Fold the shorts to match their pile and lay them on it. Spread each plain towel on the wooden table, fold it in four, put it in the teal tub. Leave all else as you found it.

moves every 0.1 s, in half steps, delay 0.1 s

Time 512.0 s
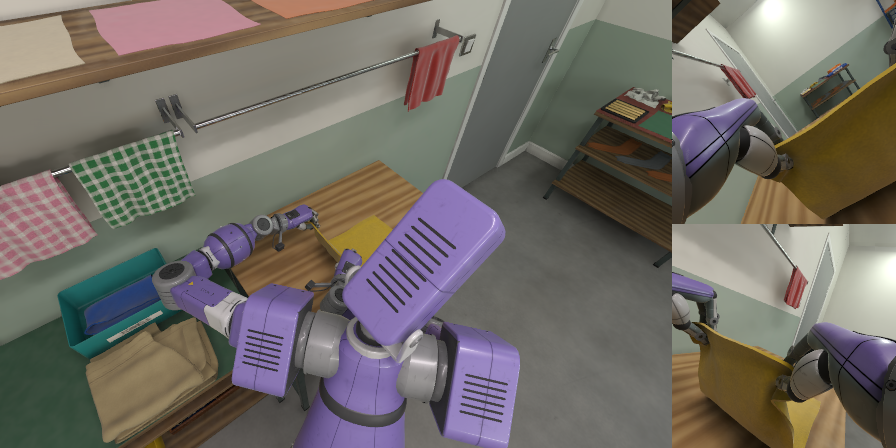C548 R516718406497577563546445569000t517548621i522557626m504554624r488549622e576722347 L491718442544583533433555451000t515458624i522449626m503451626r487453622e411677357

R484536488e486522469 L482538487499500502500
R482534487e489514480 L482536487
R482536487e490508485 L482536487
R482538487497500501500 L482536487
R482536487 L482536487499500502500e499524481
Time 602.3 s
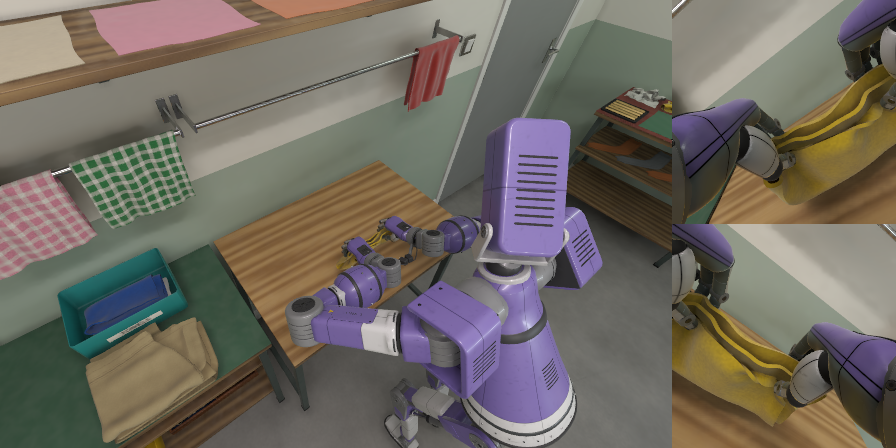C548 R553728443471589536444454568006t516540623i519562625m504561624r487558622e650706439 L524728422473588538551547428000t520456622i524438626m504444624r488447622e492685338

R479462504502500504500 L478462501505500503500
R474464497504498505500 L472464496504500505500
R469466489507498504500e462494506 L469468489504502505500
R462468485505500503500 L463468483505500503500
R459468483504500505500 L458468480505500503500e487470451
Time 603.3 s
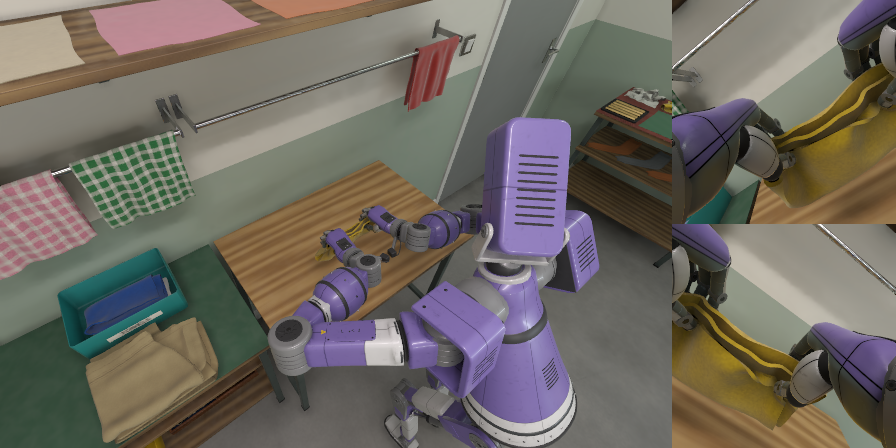C548 R534710437464583542446445563006t516541623i519562626m503561625r487558622e628704440 L506709416468583546547556432000t520456622i524437626m504444624r488447622e486672318

R465464493506500506500 L465464493507500504500
R466464499508500507500 L465464496507500504500
R468464500508500507500 L469466498506500506500
R474470501506500506500r500497499 L472472500506500506500
R479476500504500505500e480484502 L478476501507500504500
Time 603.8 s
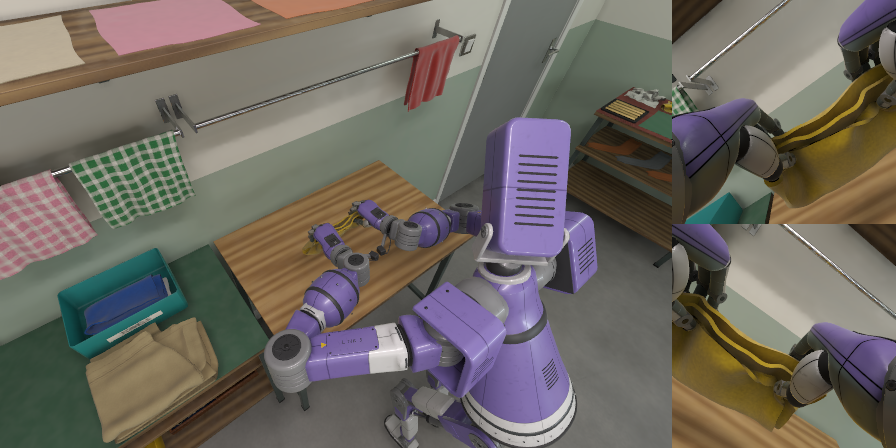C548 R524700436460578547449438560006t516541622i519562626m503561625r487558622e617701439 L496700414465578551544562435000t520456622i524437626m504444624r488447622e486668309

R486484501502500504500 L486482501
R493492500 L493490500502500501500
L498498499
hold
hold
hold
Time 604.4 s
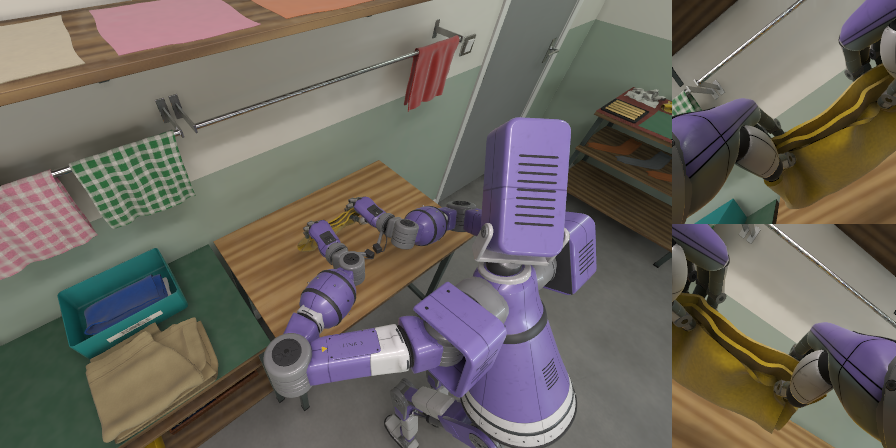C548 R522697436458577549450436559006t516541622i519562626m503561625r487558622e614699439 L494697415463576553543565437000t520456622i524437626m504444624r488447622e487667306

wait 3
B501502500
B501504500
B501507500
B501509500
B501512500
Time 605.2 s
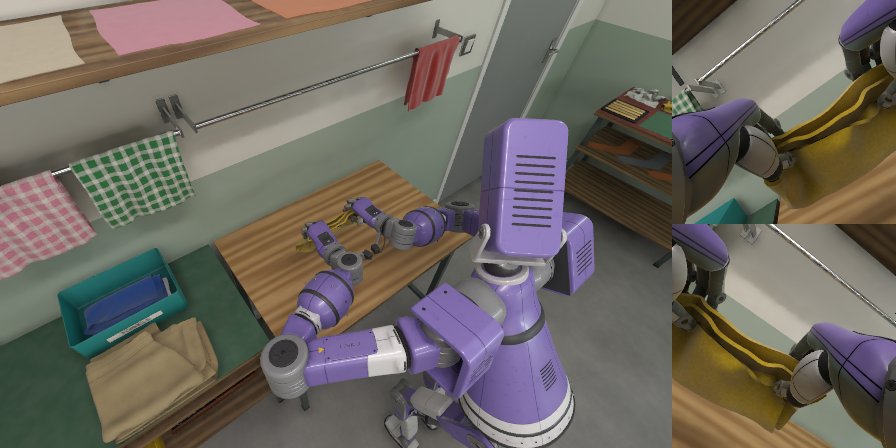C548 R520697436458577549450436559006t516541622i519562626m503561625r487558622e613699438 L492697414463576553543565437000t520456622i524437626m504444624r488447622e485667306

B502513500
B502516500
B502518500
B503520500
B503522500
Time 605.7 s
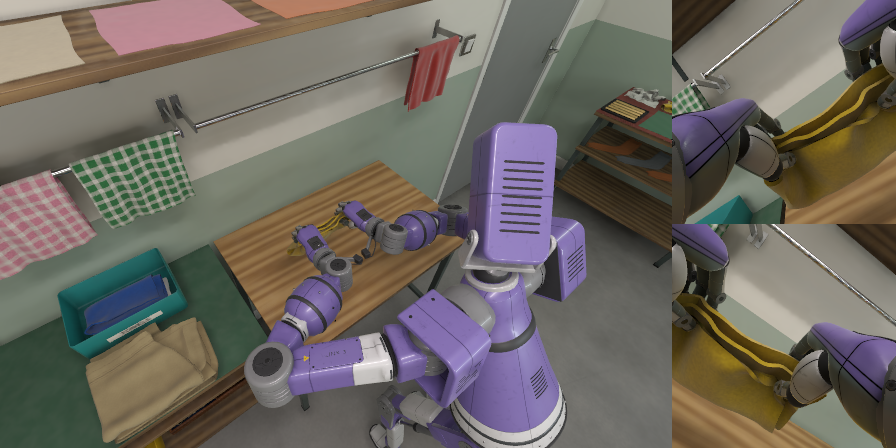C548 R512697431458577549450436559006t516541622i519562626m503561625r487558622e606699434 L484697409463576553543565437000t520456622i524437626m504444624r488447622e478667302

B503524500
B503526500
B504528500
B504530500
B504531500
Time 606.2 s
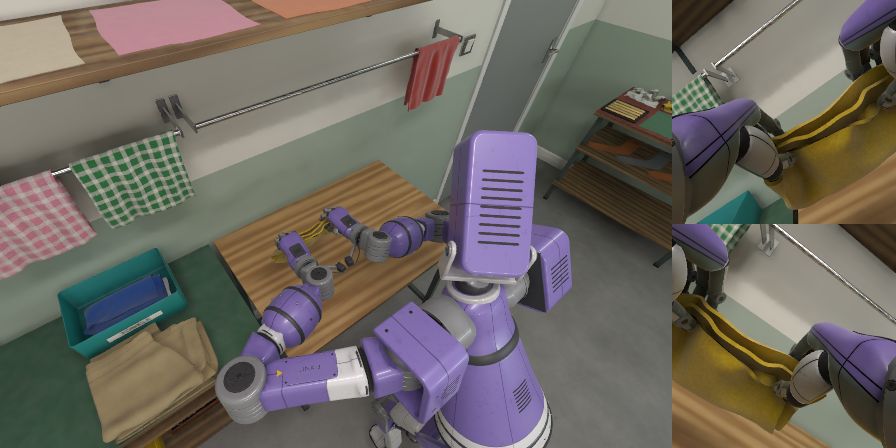C548 R500697424458577549450436559006t516541622i519562626m503561625r487558622e594699428 L472697402463576553543565437000t520456622i524437626m504444624r488447622e466667295

B505532500
B505533500
B505536499
B505536499
B505537500
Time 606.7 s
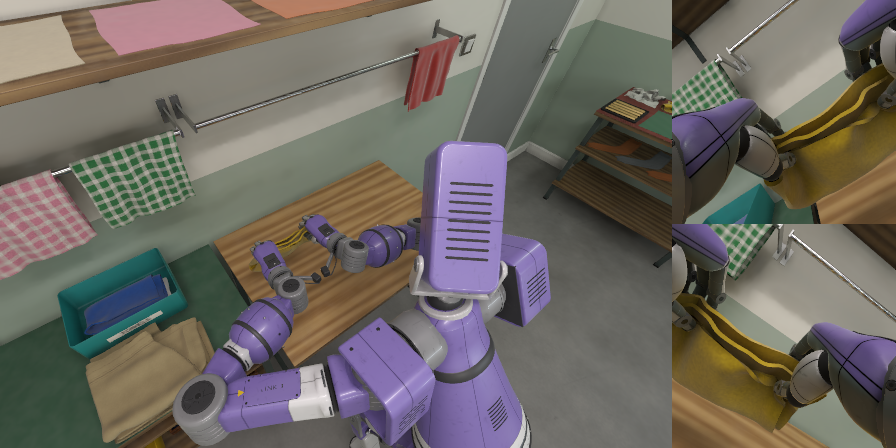C548 R484697415458577549450436559006t516541622i519562626m503561625r487558622e578699419 L455697394464576553543565437000t520456622i524437626m504444624r488447622e450667286

B505538500
B505539500
B505539500
B505539500
B505540500
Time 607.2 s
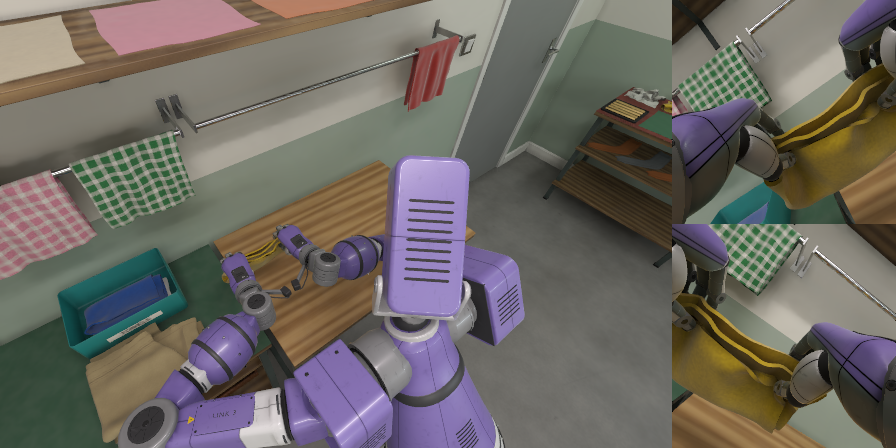C548 R465697405459577549450436559006t516541622i519562626m503561625r487558622e559699409 L437697383464576553543565437000t520456622i524437626m504444624r488447622e432667276

B505540500
B505540500
B505540500
B506540500
B506539500
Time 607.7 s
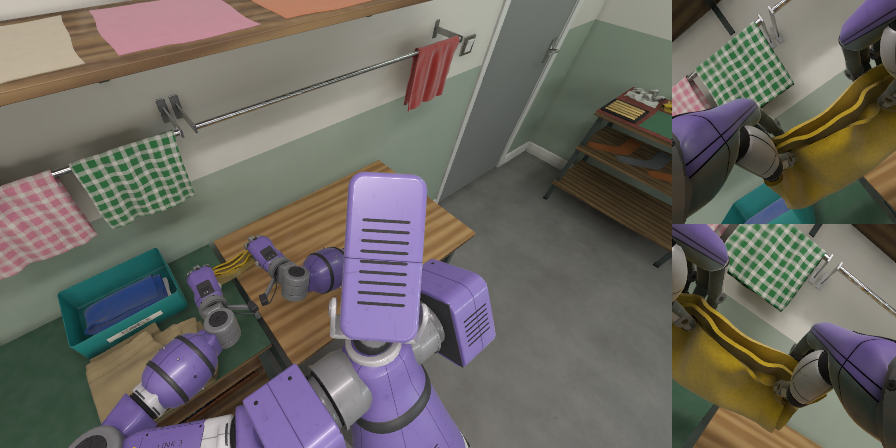C548 R446697394458577549450436559006t516541622i519562626m503561625r487558622e540699398 L418697372463576553543565437000t520456622i524437626m504444624r488447622e412667265

B505537500
B505537500
B505536500
B505536500
B504534500
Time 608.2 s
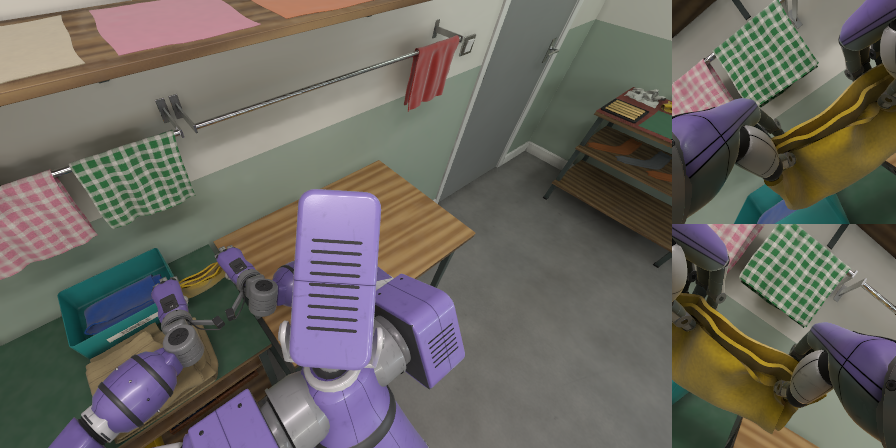C548 R427697384459577549450436559006t516541622i519562626m503561625r487558622e521699388 L399697362464576553543565437000t520456622i524437626m504444624r488447622e394667255

B504533500
B504532500
B504530499
B504529499
B504527500
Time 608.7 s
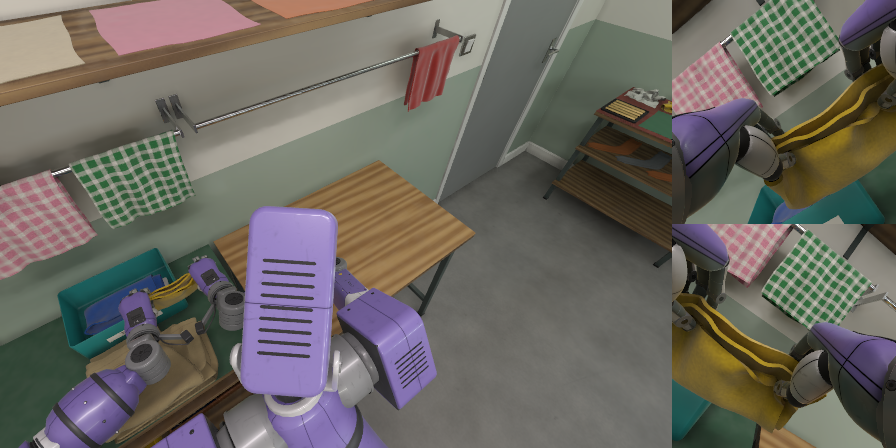C548 R412697376459577549450436559006t516541622i519562626m503561625r487558622e506699379 L384697354464576553543565437000t520456622i524437626m504444624r488447622e378667246

B503525500
B503523500
B503521500
B503519500
B502517500
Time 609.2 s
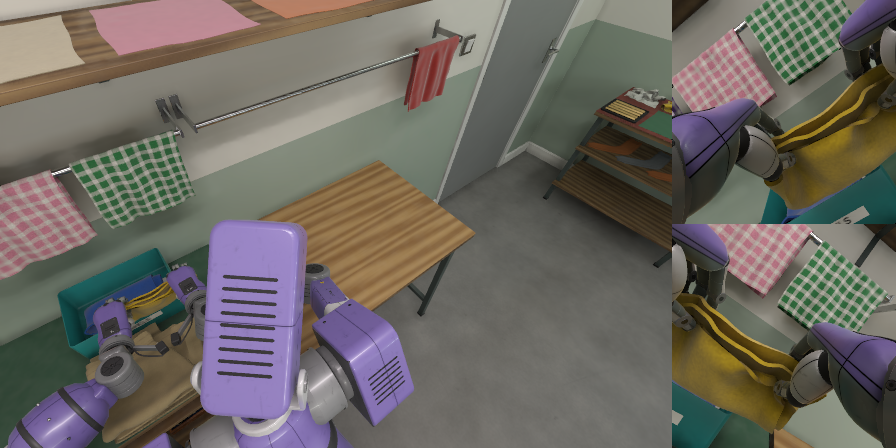C548 R400697369459577549450436559006t516541622i519562626m503561625r487558622e494699372 L372697348464576553543565437000t520456622i524437626m504444624r488447622e366667240

B502514500
B502512500
B501510500
B501508500
B501505500
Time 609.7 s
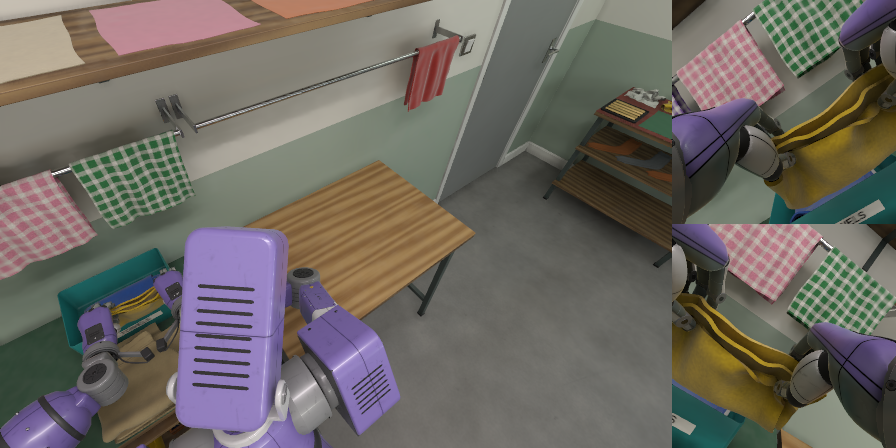C548 R394697366459577549450436559006t516541622i519562626m503561625r487558622e487699369 L366697344464576553543565437000t520456622i524437626m504444624r488447622e359667236

B500503500
B503502500
B513506500
B527513500
B539518500
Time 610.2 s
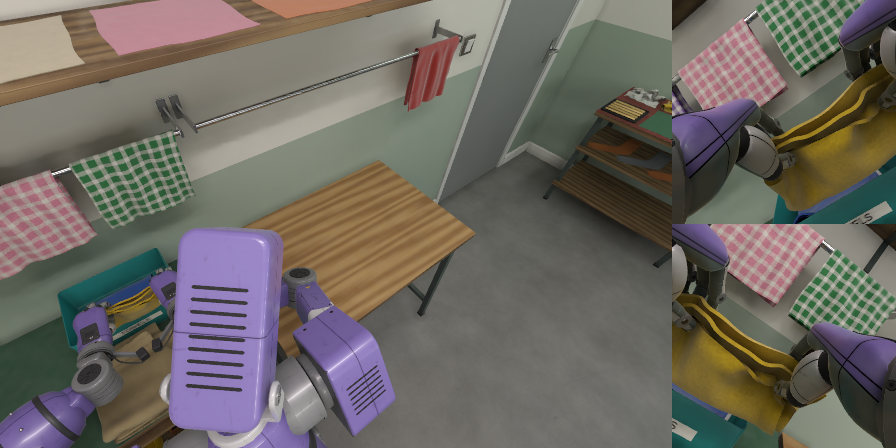C548 R391696367458577549451436559006t516541622i519562626m503561625r487558622e484699369 L363696345463576554542565437000t520456622i524437626m504444624r488447622e356667237

B546521499
B546521499
B540519499
B528513500
B513506500
